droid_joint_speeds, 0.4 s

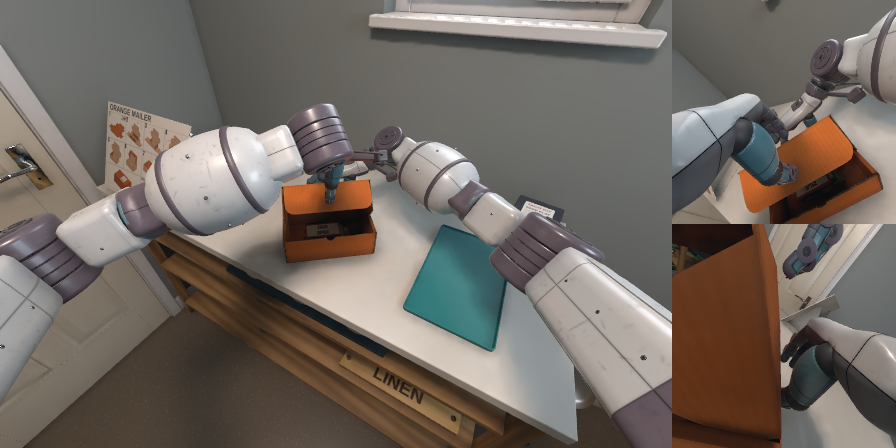R joints 87 20 -60 52 112 -68 -73, 877 -3 947, 1 34 -94, 3 94 34, 51, tips 21 22 153, 30 94 155, 6 93 154. L joints 91 29 -68 112 28 -94 71, 755 -9 1088, 23 1 -97, -97 -5 -23, 52, tips 21 -21 154, 30 -93 155, 6 -94 155. Torso joints 492. Base. Head -2 42. Camera 192 -4 1465, 75 -3 -67, -4 -100 0

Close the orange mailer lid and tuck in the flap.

[0.00, 0.00, 0.00, 0.00, 0.00, 0.00, 0.00, 0.57, 0.000, 0.000, 0.000, 0.000, 0.000, 0.000, 0.000, 0.000, 0.000, -0.10, 0.05, -0.10, 0.12, -0.32, 0.08, 0.11, 0.59, 0.000, 0.000, -0.002, 0.000, 0.000, 0.000, 0.000, 0.000, 0.000, 0.000, 0.000, 0.000, 0.000, 0.00, 0.00]
